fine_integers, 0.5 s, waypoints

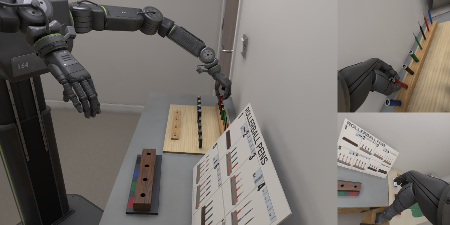R 510 -146 349, 0 0 -100, 100 0 0, 81, tips 13 -10 103, 18 89 104, 3 90 105, -11 90 102, -24 88 86. L 513 604 95, 0 0 -100, -100 -3 0, 7, tips 13 -29 104, 20 -47 105, 6 -49 105, -8 -34 48, -18 -33 44. Base. Camera 977 -480 616, -51 73 -46, 81 58 2
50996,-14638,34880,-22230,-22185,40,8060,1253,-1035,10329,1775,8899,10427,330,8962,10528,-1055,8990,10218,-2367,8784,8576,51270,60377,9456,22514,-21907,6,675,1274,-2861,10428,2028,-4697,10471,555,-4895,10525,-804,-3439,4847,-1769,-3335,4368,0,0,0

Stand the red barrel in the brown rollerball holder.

50965,-14669,34889,-22234,-22178,12,8060,1252,-1034,10329,1776,8898,10428,330,8961,10529,-1056,8989,10218,-2367,8783,8577,51900,54973,16055,22348,-22087,3,0,1372,-3835,10125,1905,-4325,10384,467,-4271,10315,-853,-3563,4728,-1781,-3442,4304,6,-4,-4
